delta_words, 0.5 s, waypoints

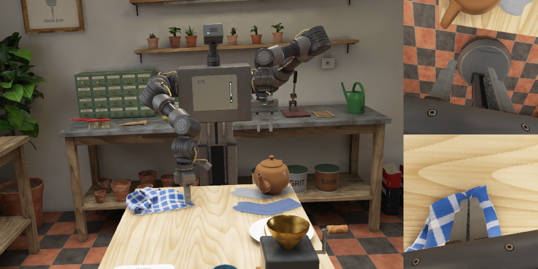R -83 625 1493, 1 100 -1, 24 -1 -97, 1. L 243 407 1702, 0 100 0, -99 0 11, 39. Camera 1501, -1 24 97, 100 5 0

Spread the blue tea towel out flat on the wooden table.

R right 95 down 3 near 16 tipnear 2 cw 1 tipright 3 open 4 L right 2 down 1 near 1 tipaway 0
